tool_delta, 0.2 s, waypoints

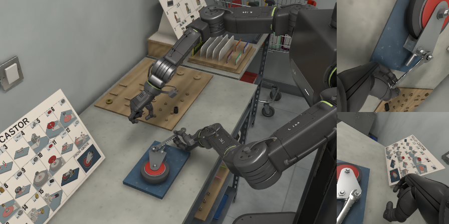R -95 797 983, 0 100 0, -88 0 -48, 15, tips 14 20 91, 14 59 91, 5 36 62, -9 34 56, -18 33 50. L 28 875 998, -70 0 72, 0 -100 0, 11, tips 12 -28 104, 20 -51 105, 5 -52 106, -8 -34 55, -18 -34 49. Base. Camera 938, 0 61 79, 100 0 0

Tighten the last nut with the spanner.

R500500500500500500501t499500500i500500500m500500500r500500500l500500500 L499498500500500500492t500495500i500501500m500504500r500500500l501500500 B500500500
